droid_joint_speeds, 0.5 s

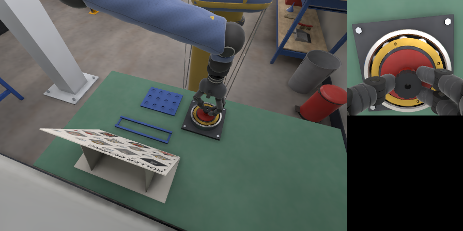R joints 80 29 -106 117 -75 -17 108, 577 -70 94, 0 0 -100, 37 93 0, 26, tips 0 -23 176, 15 24 177, -15 26 177. Torso joints 907. Base. Camera 1049 -172 707, -56 -6 -83, -11 99 0

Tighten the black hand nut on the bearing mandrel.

[-0.07, 0.00, 0.09, -0.01, -0.09, -0.03, 1.61, 0.93, 0.000, 0.000, 0.000, 0.000, 0.000, 0.000, 0.000, 0.000, 0.000, 0.001, 0.000, 0.000, 0.000]
